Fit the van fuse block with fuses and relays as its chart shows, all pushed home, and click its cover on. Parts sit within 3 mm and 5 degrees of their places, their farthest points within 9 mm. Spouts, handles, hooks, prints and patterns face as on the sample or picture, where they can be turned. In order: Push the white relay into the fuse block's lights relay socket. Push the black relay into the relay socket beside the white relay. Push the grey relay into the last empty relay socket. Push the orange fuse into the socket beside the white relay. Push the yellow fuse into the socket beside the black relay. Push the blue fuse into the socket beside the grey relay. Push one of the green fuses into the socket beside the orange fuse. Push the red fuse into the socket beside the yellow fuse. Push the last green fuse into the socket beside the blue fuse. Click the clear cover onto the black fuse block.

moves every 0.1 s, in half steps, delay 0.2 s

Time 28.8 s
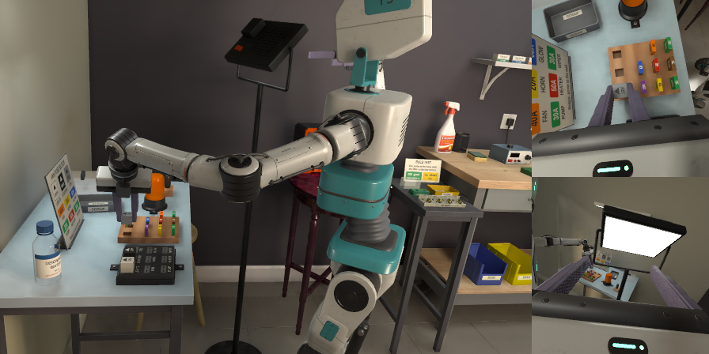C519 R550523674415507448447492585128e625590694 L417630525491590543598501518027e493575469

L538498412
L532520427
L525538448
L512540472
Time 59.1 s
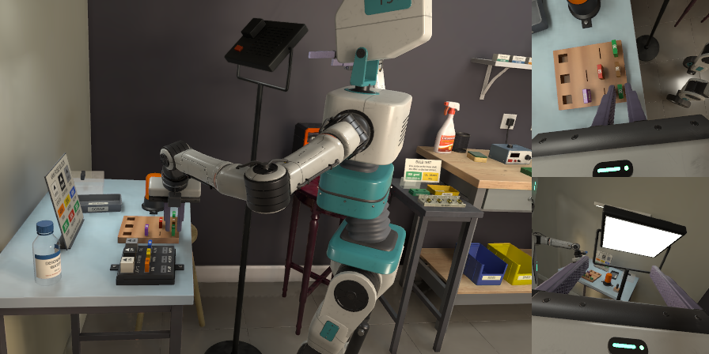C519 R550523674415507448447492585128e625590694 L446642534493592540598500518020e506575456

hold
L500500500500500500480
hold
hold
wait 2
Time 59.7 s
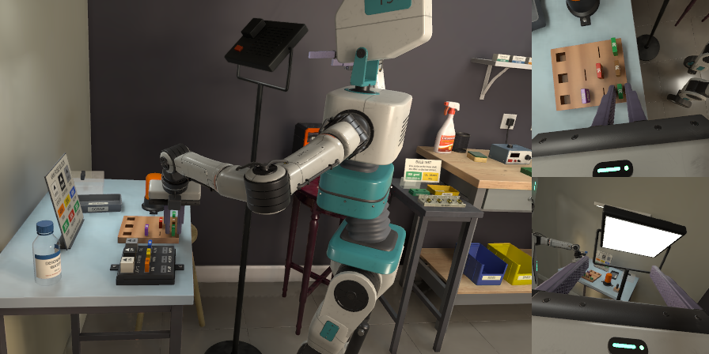C519 R550523674415507448447492585128e625590694 L446642534493592540598500518020e506575456

hold
L500498500
L500488500
L500474500
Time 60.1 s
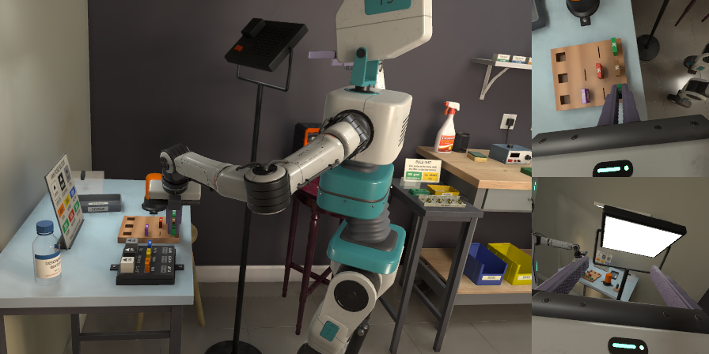C519 R550523674415507448447492585128e625590694 L446642534493592540598500518008e506575456

L500454500
L501440492
L503446462
L507462429
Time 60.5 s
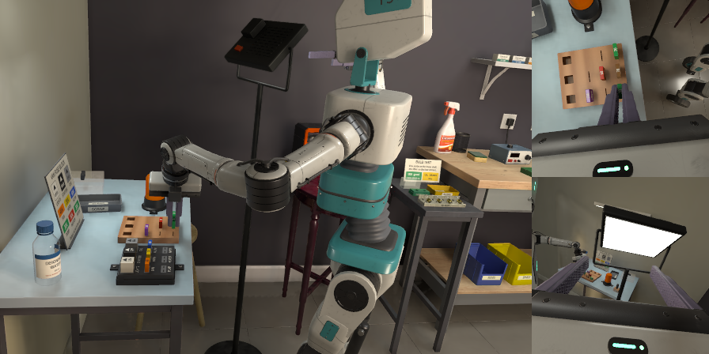C519 R550523674415507448447492585128e625590694 L446633534492592540598500518008e506573455

L509480408
L509494399
L508500397
L510502397
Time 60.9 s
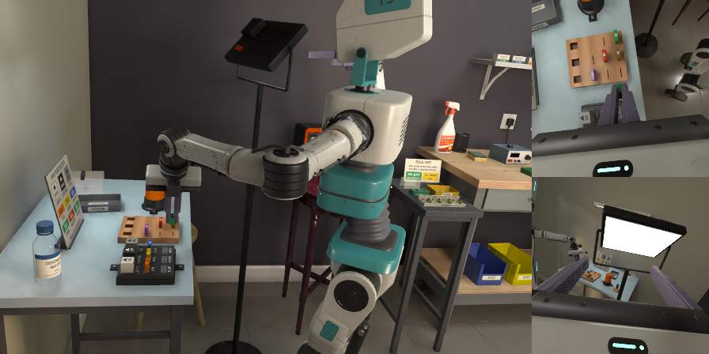C519 R550523674415507448447492585128e625590694 L448628515492591540598500518008e516561448

L511500396498500499500
L509504399
L506520415e522480494
L506534437e512496497
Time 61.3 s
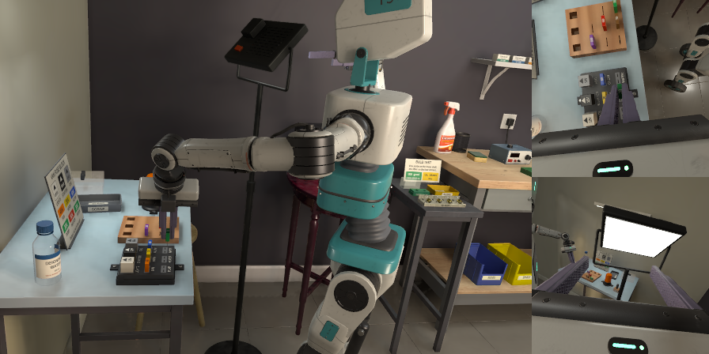C519 R550523674415507448447492585128e625590694 L450628493493592540598500518008e525550444

L504536465
L501530487
L500518500
hold
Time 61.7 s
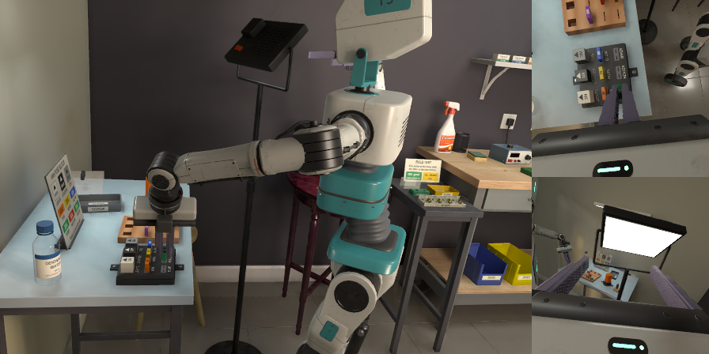C519 R550523674415507448447492585128e625590694 L451635484493592539598500518008e526550444

hold
hold
L500504500
L499510502
L499516502
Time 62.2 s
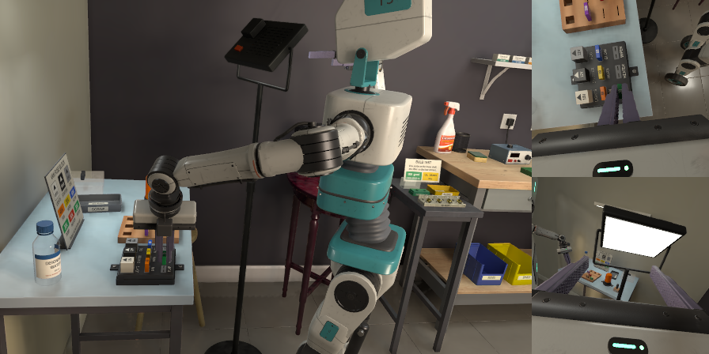C519 R550523674415507448447492585128e625590694 L451636484493592539598500518008e525551444

L498518499
L500520500
L500522500
L500524500
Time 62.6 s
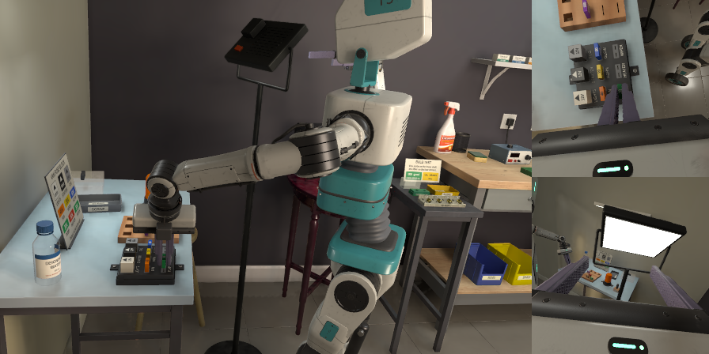C519 R550523674415507448447492585128e625590694 L450639484493592539598500518008e524552444

L500530500
L500534500
L501542498
hold
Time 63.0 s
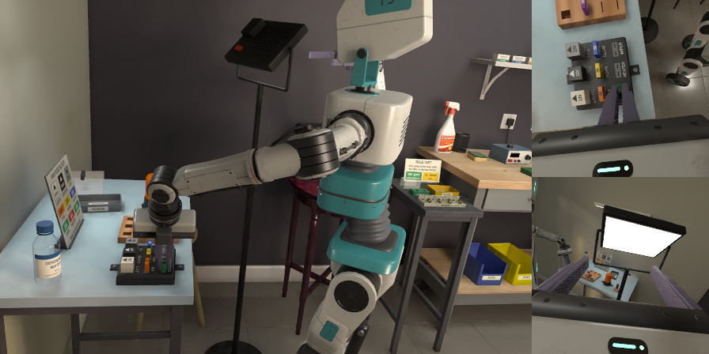C519 R551523674415507448447492585128e625590694 L450641484492592540598500518008e524553444

L501540498
L500520500
L500502500
L500496500
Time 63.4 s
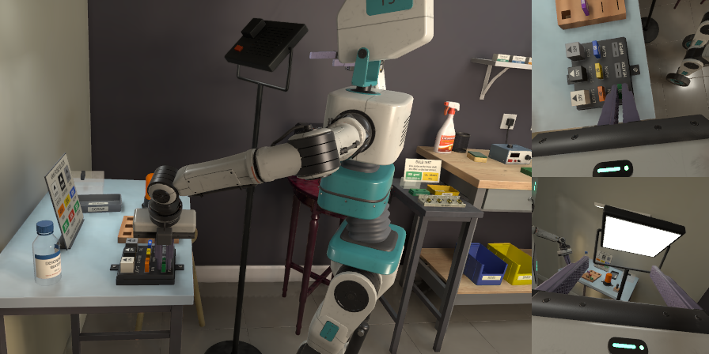C519 R551523674415507448447492585128e625590694 L450641484492591540598501518008e524553444

hold
hold
hold
L500500500
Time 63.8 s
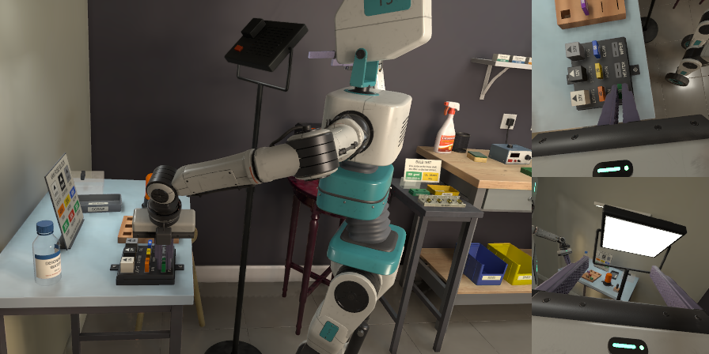C519 R550523674415507448447492585128e625590694 L450641484493592539598500518008e524552444

hold
hold
hold
L500500500500500500512
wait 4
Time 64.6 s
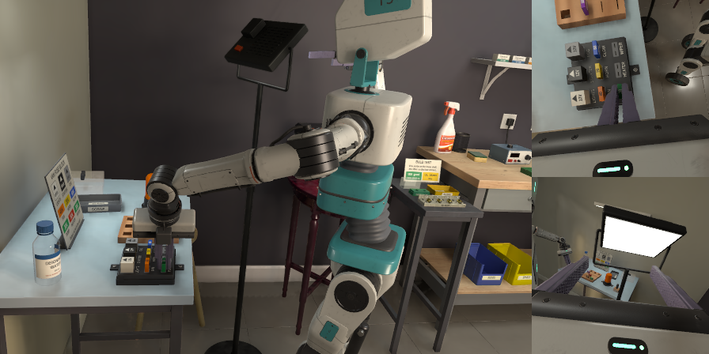C519 R550523674415507448447492585128e625590694 L450641484493592539598500518013e524552444

hold
hold
L500488500
L500472500
L497452512
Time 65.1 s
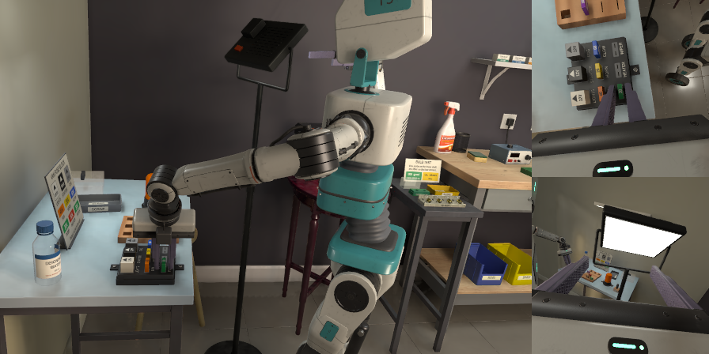C519 R550523674415507448447492585128e625590694 L450640484493592539598500518020e524552444

L493440532
L484454561
L477482588
L472498604503500499500
